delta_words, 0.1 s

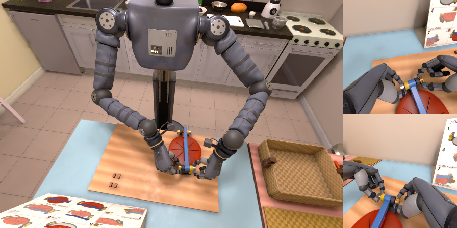R 69 695 273, 65 76 -1, -2 0 -100, 6, tips 15 32 124, 16 61 124, 6 43 70, -10 40 62, -21 39 56. L 142 697 270, -49 81 32, 1 -37 93, 6, tips 16 -32 125, 16 -62 125, 7 -43 71, -10 -40 63, -21 -39 57. Camera 770, 4 77 63, 100 -5 0

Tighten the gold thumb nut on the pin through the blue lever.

R left 1 down 4 near 2 tipaway 21 close 6t502518494i503484494m500500497r500500497l500500498 L right 1 down 2 away 1 tipnear 21 close 6t500489497i501509497m500500497r500500497l501499498
